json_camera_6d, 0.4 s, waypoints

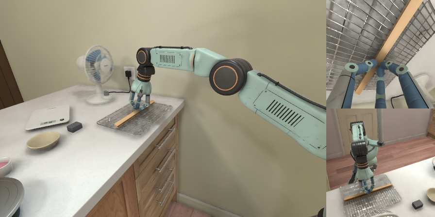R -124 -8 843, -25 82 52, -85 -45 29, 5, tips 0 -18 146, 6 3 146, -6 3 146. Camera 387, -2 -91 -41
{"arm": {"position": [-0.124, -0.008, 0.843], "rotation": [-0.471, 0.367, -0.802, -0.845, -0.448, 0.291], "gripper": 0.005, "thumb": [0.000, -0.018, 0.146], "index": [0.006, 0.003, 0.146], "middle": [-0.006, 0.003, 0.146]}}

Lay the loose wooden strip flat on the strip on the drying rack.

{"arm": {"position": [-0.124, -0.005, 0.844], "rotation": [-0.471, 0.367, -0.802, -0.845, -0.449, 0.291], "gripper": 0.000, "thumb": [0.000, -0.008, 0.141], "index": [-0.007, -0.004, 0.138], "middle": [0.007, -0.004, 0.138]}}
